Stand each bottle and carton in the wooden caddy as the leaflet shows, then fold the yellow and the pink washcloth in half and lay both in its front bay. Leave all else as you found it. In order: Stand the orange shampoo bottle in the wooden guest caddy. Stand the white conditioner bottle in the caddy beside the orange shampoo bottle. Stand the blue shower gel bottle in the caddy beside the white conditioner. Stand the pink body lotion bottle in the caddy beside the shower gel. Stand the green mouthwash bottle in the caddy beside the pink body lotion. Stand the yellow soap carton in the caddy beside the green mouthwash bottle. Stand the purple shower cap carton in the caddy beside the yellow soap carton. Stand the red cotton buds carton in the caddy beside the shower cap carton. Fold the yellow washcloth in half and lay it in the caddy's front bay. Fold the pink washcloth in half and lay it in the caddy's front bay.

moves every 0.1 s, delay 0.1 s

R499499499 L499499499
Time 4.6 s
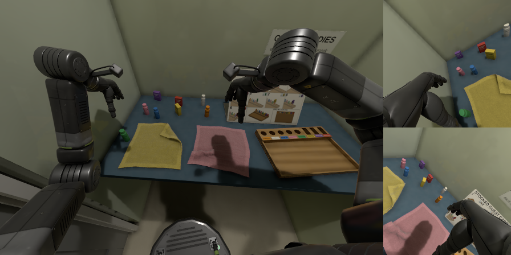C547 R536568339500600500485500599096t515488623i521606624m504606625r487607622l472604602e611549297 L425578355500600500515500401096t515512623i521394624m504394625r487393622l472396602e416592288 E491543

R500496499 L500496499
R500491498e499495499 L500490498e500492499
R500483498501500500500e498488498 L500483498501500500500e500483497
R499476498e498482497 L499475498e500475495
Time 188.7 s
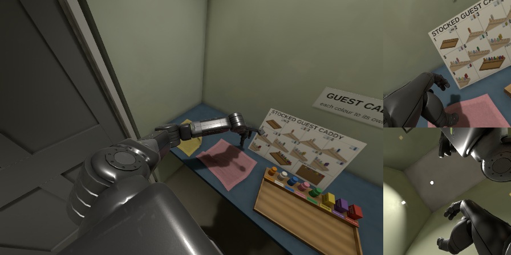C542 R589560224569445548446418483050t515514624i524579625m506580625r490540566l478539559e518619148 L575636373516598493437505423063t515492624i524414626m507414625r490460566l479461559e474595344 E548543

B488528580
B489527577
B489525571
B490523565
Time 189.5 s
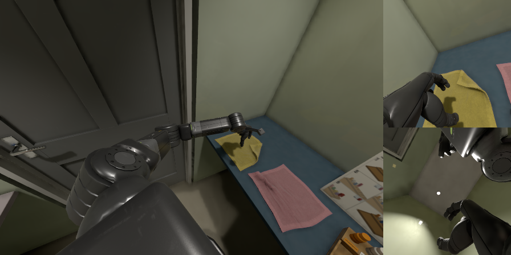C542 R589559223569445548446418483050t515514624i524579625m506580625r490540566l478539559e519619148 L576636373516598493437505423063t515492624i524414626m507414625r490460566l479461559e475595344 E548543

B497507520
B498503510
hold
hold
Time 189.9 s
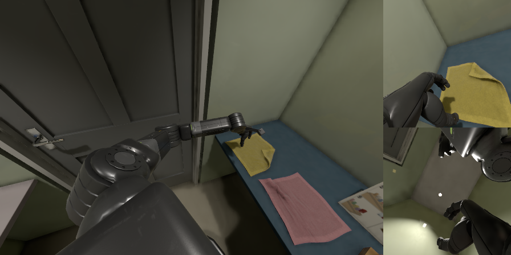C542 R589559223569445548446418483050t515514624i524579625m506580625r490540566l478539559e519619148 L576636373516598493437505423063t515492624i524414626m507414625r490460566l479461559e475595344 E548543

hold
hold
hold
hold
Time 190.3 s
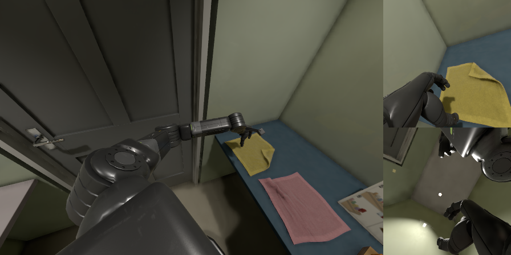C542 R589560224569445548446418483050t515514624i524579625m506580625r490540566l478539559e518619149 L575636373516598493437505423063t515492624i524414626m507414625r490460566l479461559e474595344 E548543

hold
hold
Re497501503
Re489504512
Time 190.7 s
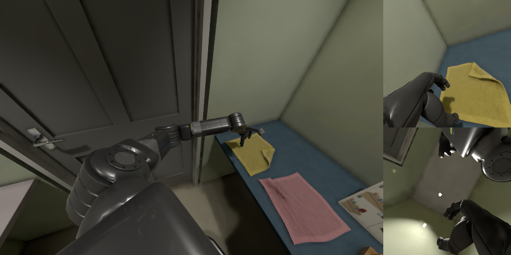C542 R589560224569445548446418483050t515514624i524579625m506580625r490540566l478539559e518619149 L575636373516598493437505423063t515492624i524414626m507414625r490460566l479461559e474595344 E548543

Re482507521
Re479508527
R501500501t500503500i500498500m500498500e481507527 Lt500497500i499501500m500502500
R505505506499499503500t500506500i500495500m500495500e487507525 L500500501500501500500t500492500i499507500m500508500
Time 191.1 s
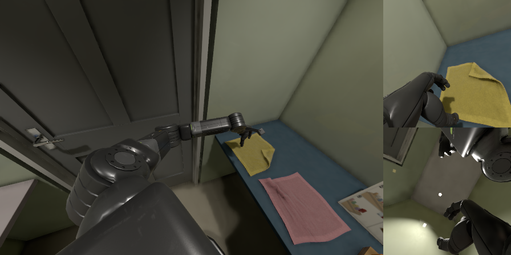C542 R589560224569445548446418483049t515515624i524579625m506579625r490540566l478539559e511621158 L575636373516598493437505423062t515491624i524414626m507414625r490460566l479461559e474595344 E548543

R512512513497498506500i500495500e496506517 L500502503500502501500t500488500i500511500m500512500
R520521522495496510500t500504500i500495500m500496500 L499503504501503501500t500490500i500511500m500511500
R525527530494494513500t501503500i500498500m500499500 L499502504501503501500t500497500i500505500m500506500
R528533536494493516500t501512498i500494499m500494499r500500498l501500498 L499503504501503501500t500498500i500503500
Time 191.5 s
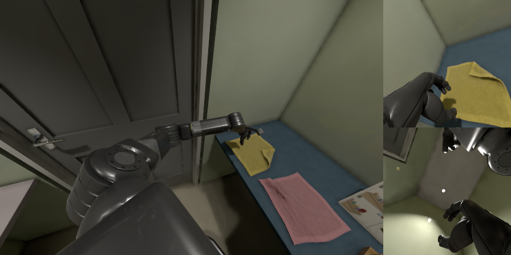C542 R595567231572456554456411485038t515521624i524573625m506574625r490540566l478539559e513624163 L575637374515599494434505425039t515480624i524426626m507427626r490460566l479461559e474595344 E548543

R527534538493493517500t500501500i500499500m500499500r499500500l501500500 L498504506501504501500i500503499m500502499r500500499
R524534539493493517500t500508498i500495499m500495499r500500499l500500499 L498504507501505501500t499500500i500501500m499500500r500499500
R522534540493492517500t500495501i500502500m500501501r500500501l500500501 L497505508501505501500t500499500
R519534541493492517500t500495501 L497505508501505501500t500499500m500499500
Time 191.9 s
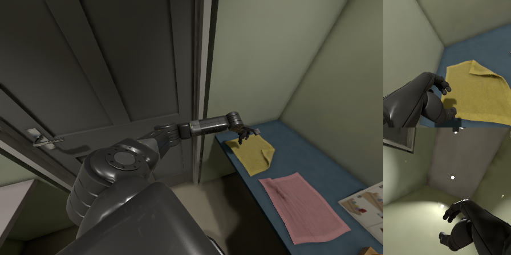C542 R604579245574474562475404489027t515527623i524569625m506570624r490540565l479539559e518627166 L574638376513599494430505428037t515480624i524428625m506428625r490460566l479461559e473595345 E548543

R517534542493492517500 L497505508501505501500
R515534543493492517500 L497505508501506502500
R513534544494491517500 L497505507501506502500
R510533545493491516500 L497505507501506502500
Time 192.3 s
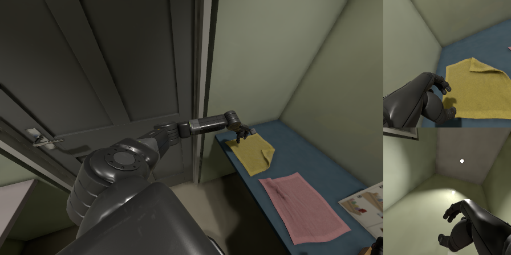C542 R610593261570495571497400496036t515521624i524572625m506572625r490540566l479539559e524630172 L573641379511599494425504433037t515479624i524427626m506427625r490459566l479461559e473594345 E548543

R508533546493491516500 L497505507501505501500
R505532547493491516500 L498505508501505501500
R502531546493491517500 L497505508502505501500
R499530547492491517500 L498504507502506501500
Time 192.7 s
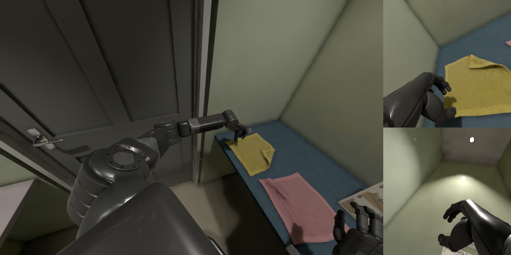C542 R612607279560516578518402505036t515521624i524572625m506572625r490540566l479539559e531633180 L571643382509599495421504439037t515479624i524427626m506427625r490459566l479461559e473593345 E548543

R497530547491491516500 L497504506501506502500
R495529548491490516500 L497504507501506502500
R493529548490490516500 L497505507501505502500
R490528547490491516500 L497505507501505501500
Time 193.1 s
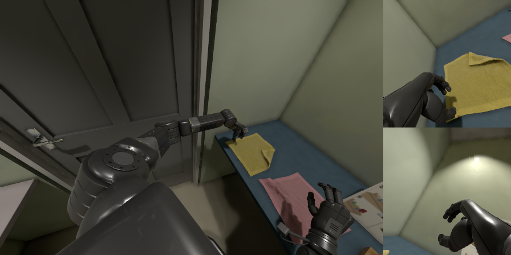C542 R611619298545536582537409520036t515521624i524572625m506572625r490540566l479539559e537634189 L570645385506600496416503445037t515479624i524427626m506427625r490459566l479461559e474592346 E548543

R487527547489491515500 L497505507501505501500
R484526546488491515500e515497530 L497504507502506501500
R482525545487491515500e520496528 L497504507502506502500
R481524543487493514500e524495527 L497504506501506502500
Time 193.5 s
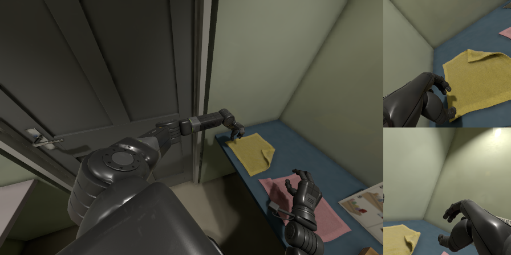C542 R604632318523558579552425540036t515521624i524572625m506572625r490540566l479539559e544633203 L569648389504600497412502452037t515479624i524427626m506427625r490459566l479461559e475592346 E548543

R480523540486493513500e529493525 L497504506501505501500
R479522538485494512500e531490526 L496504506501505501500
R479520534484494512500e532487527 L497504506502505501500
R479519531483495511500e532485529 L497503505501505501500
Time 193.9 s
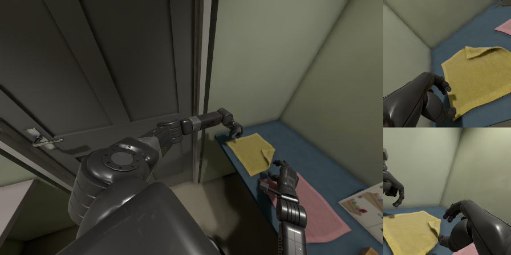C542 R596641332508572569559441555036t515521624i524572625m506572625r490540566l479539559e552631210 L567650391502600498409501458037t515479624i524427626m506427625r490459566l479461559e476591346 E548543

R479518528482496510500e532482531 L498503504501504501500
R481516524481498508500e527480533 L498502504501503501500
R483514520480499506500e522477535 L499501503501503501500
R486511516480500505500e517476535 L498501503
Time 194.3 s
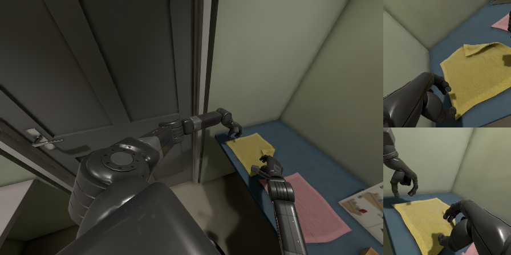C542 R588648342496587550562463569036t515521624i524572625m506572625r490540566l479539559e563625221 L567651393501600499407500463037t515479624i524427626m506427625r490459566l479461559e478591345 E548543

R488509511480502503500e514475535 L498500502501502501500
R492506507480504502500e511475533 L498500501
R495504503480505500500e509473533
R500500500480506498500e508472532
